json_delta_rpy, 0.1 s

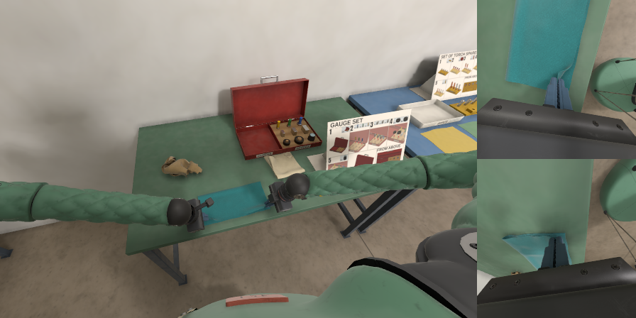R 508 -247 21, 24 34 -91, -97 -1 -26, 2. L 513 24 22, 25 -34 -91, -97 0 -26, 2. Base. Head -14 49. Camera 138 -22 795, 63 -16 -76, -25 -97 0

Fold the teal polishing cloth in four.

{"right": {"position": {"x": -1.2, "y": 0.4, "z": -0.3}, "rotation": {"roll": 0.1, "pitch": 0.3, "yaw": 0.0}, "grip": 0.15}, "left": {"position": {"x": -1.7, "y": -0.9, "z": 0.0}, "grip": 0.15}}
